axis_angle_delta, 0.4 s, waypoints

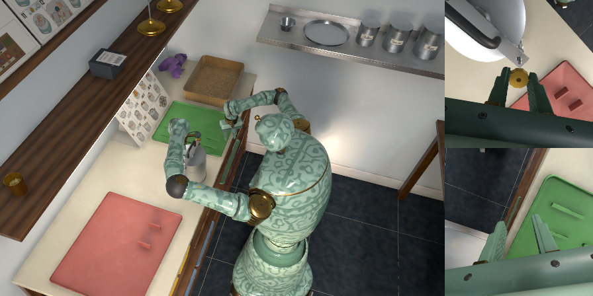R 446 -243 93, 0 1 -100, 68 74 0, 38. L 526 108 226, 0 1 -100, -61 79 1, 26. Base. Camera -116 998 1556, 29 -59 -75, -88 -47 4

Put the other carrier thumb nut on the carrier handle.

right position: 0.0 0.1 0.0
left position: 0.1 -0.2 0.0; rotation: -0.50 -0.76 0.43 0.4; gripper: 0.0
base: 0.0 0.0 0.0
